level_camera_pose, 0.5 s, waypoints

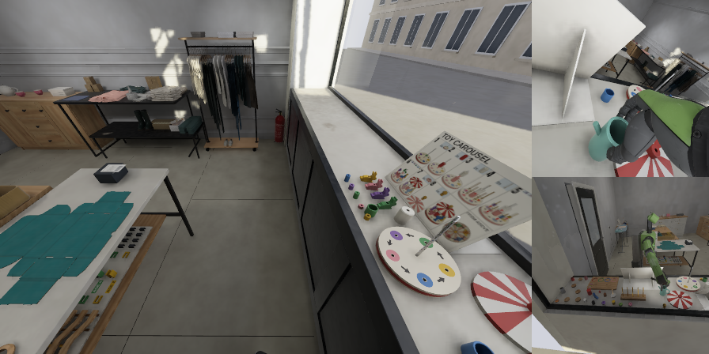R 656 492 -6, -7 100 3, -78 -7 62, 51, tips 16 13 125, 24 79 126, 6 79 125, -10 40 61. Base. Camera 599, 0 63 77, 100 0 0
R664623249493600503422493562051t500500500i500500500m500500500r500500500 B500500500

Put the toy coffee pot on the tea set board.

R667597263490599507436488576037t500519497i499491499m500491498r500501496
